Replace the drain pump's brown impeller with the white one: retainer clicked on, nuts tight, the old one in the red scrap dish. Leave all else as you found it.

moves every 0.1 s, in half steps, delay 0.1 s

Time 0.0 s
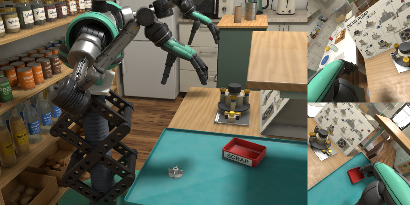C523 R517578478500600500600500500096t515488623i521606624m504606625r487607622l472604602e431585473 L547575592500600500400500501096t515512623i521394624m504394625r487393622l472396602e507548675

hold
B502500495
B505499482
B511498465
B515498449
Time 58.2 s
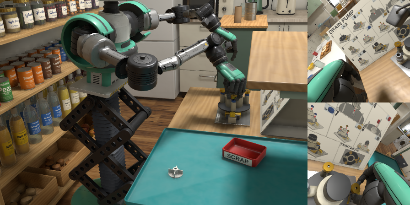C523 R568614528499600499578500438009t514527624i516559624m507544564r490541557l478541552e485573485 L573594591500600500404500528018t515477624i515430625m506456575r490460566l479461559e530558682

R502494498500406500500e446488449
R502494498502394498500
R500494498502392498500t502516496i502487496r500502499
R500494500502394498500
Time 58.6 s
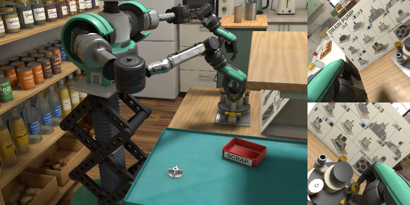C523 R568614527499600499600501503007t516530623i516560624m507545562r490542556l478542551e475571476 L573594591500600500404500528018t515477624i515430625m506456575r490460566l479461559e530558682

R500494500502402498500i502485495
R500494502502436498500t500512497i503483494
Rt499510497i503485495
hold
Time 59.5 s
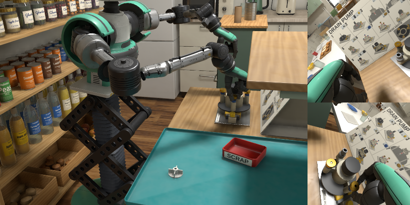C523 R568614527500600500588500547008t515531624i515563626m507545562r490543556l478542551e473572475 L573594591500600500404500528018t515477624i515430625m506456575r490460566l479461559e530558682

R498498500500502500500t500498500i500501500
Rt500497500i500501499
Rt500495500i500503499m500500502r500499501l500499501
R498502502500498500500i500504500m500499506r500500503l500500503
R498506500500502500500t500497500m500498507r500499504l500499504e500494498
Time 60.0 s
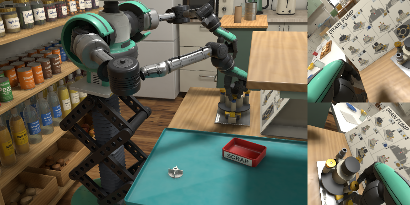C523 R568614527500600500589500546014t516527624i516567625m507544564r490543557l478542552e473572475 L573594591500600500404500528018t515477624i515430625m506456575r490460566l479461559e530558682

R500506500500532500500m499499507r500497505l501497504
R500502498500568500500m499500505r500498505l501498505
R500498500500588500500t500499501r500499505
R500498502500590500500m500500502l500500502
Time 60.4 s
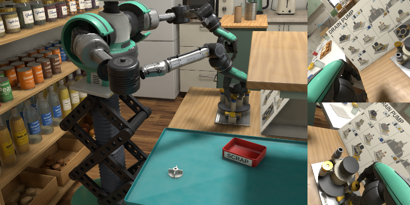C523 R568615527500600500598500518016t515525624i516570625m506543572r490540563l479539557e474571476 L573594591500600500404500528018t515477624i515430625m506456575r490460566l479461559e530558682

R500498502500590500500m500501502r500500502l500500501
R500500502498592500500
R500500502498592500500e553500547
R498500502498584500500
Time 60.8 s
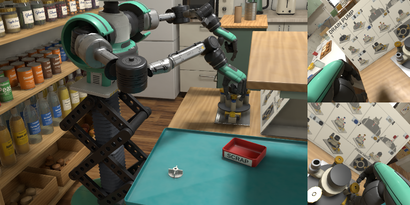C523 R568615527500600501589501455017t515524625i516570626m506544574r490540566l478539559e482572483 L573594591500600500404500528018t515477624i515430625m506456575r490460566l479461559e530558682

R498498500498554500500
R500498502498522500500l501500501
hold
Rt500502499
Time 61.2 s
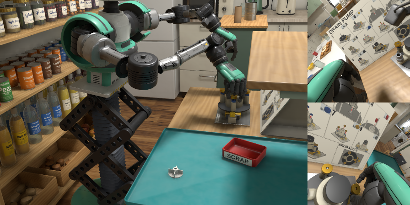C523 R568614528500600500570500429019t515523625i516570626m506544574r490540566l479539560e487572487 L573594592500600500404500528018t515477624i515430625m506456575r490460566l479461559e530558682

Ri499497500
R500500498i499495500
Rt500501500i500495500
Rt500502500i500498500
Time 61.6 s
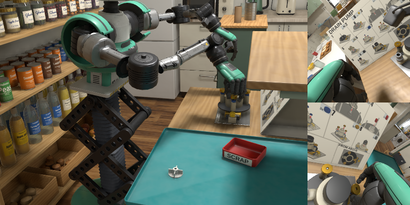C523 R568615527500600500570500429017t515523624i515566626m506544574r490540566l479539560e487572487 L573594592500600500404500528018t515477624i515430625m506456575r490460566l479461559e530558682

Rt501508499i501494498m500500499r500500499l500500499
Rt501514497i502489496m500500497r500500497l500500497
Rt501518495i502486495
Rm500500497r500500497l501500497
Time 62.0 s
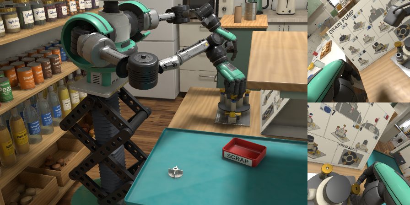C523 R568615528500600500570500429011t515525624i516559623m506544572r490540563l479539557e487572487 L573594592500600500404500528018t515477624i515430625m506456575r490460566l479461559e530558682

Rt501517496i501490497m500500497r500500497
Rm500500497l501501498
Rt502517496m500500497r500500497l500500498
Rm500500497l500500498
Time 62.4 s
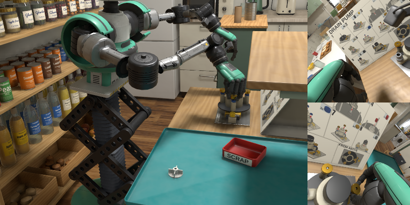C523 R568615528500600500570500429011t515525624i516559624m506544568r490540560l479540555e487572487 L573594592500600500404500528018t515477624i515430625m506456575r490460566l479461559e530558682

R500498498500498500500m500500497r500501497l500500498
R500496498500486500500
R500494496500466500500m500500497r500501498l500501498
R502494496500436500500
